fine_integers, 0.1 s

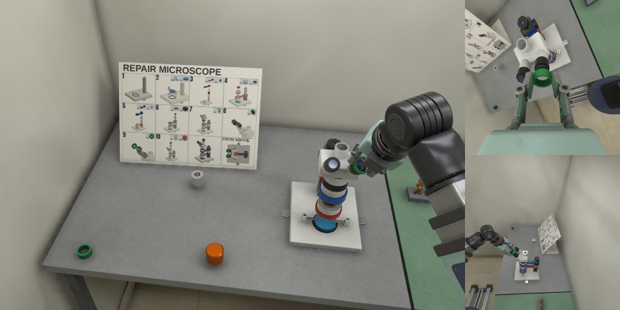R 295 -493 318, 10 -49 -86, -87 38 -32, 33. Base. Camera 486 142 891, 9 -73 -67, -99 -12 1
29539,-49259,31812,14906,-24579,7303,3278,0,0,0

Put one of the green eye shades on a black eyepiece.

29525,-49607,31382,14878,-24554,7356,0,0,-1,0
